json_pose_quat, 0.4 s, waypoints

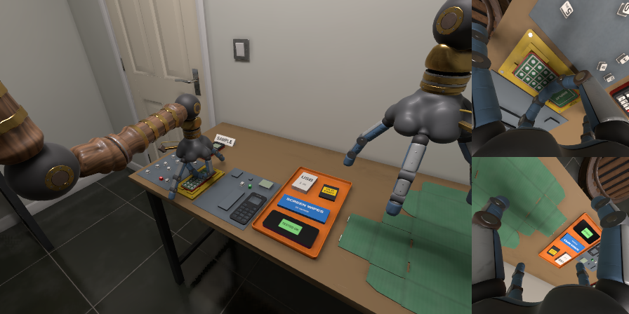R 622 -268 1045, 0 0 -100, 0 100 0, 195, tips 0 -110 179, 109 0 179, 0 109 179, -109 0 179. L 565 325 818, 1 0 -100, -6 100 0, 0, tips 0 8 161, 137 0 165, 0 -7 161, -137 0 164. Base. Camera 105 -255 1358, 64 55 -53, 63 -78 -5
{"right": {"position": [0.622, -0.268, 1.045], "rotation": [0.000, 0.000, -1.000, -0.001], "gripper": 0.195, "thumb": [0.000, -0.110, 0.179], "index": [0.109, 0.000, 0.179], "middle": [0.000, 0.109, 0.179], "ring": [-0.109, 0.000, 0.179]}, "left": {"position": [0.565, 0.325, 0.818], "rotation": [0.003, -0.028, 1.000, 0.000], "gripper": 0.000, "thumb": [0.000, 0.008, 0.161], "index": [0.137, 0.000, 0.165], "middle": [0.000, -0.007, 0.161], "ring": [-0.137, 0.000, 0.164]}, "base": [0.000, 0.000, 0.000]}

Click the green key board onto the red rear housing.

{"right": {"position": [0.623, -0.267, 1.045], "rotation": [0.001, 0.000, -1.000, 0.000]}, "left": {"position": [0.564, 0.325, 0.803], "rotation": [0.000, -0.027, 1.000, -0.001], "thumb": [0.000, 0.007, 0.162], "middle": [0.000, -0.005, 0.161], "ring": [-0.137, 0.000, 0.165]}, "base": [0.000, 0.000, -0.001]}
